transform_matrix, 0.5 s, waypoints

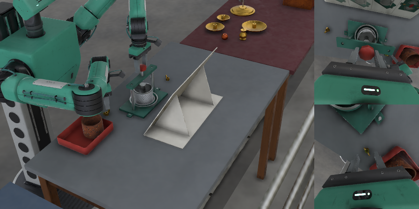R 311 65 64, 0 -1 -100, 72 -70 1, 46. L 430 213 196, 0 -1 -100, -13 -99 1, 47. Camera 1230 -1259 1212, -36 72 -59, 91 41 -5
right matrix: 0.699 0.715 0.002 0.311 0.715 -0.699 -0.005 0.065 -0.002 0.005 -1.000 0.064; gripper: 0.046
left matrix: 0.992 -0.125 -0.001 0.430 -0.125 -0.992 -0.005 0.213 -0.001 0.006 -1.000 0.196; gripper: 0.047

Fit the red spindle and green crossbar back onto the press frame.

right matrix: 0.699 0.715 0.003 0.311 0.715 -0.699 -0.005 0.065 -0.002 0.005 -1.000 0.064
left matrix: 0.992 -0.125 -0.002 0.430 -0.125 -0.992 -0.006 0.213 -0.001 0.006 -1.000 0.179; gripper: 0.037
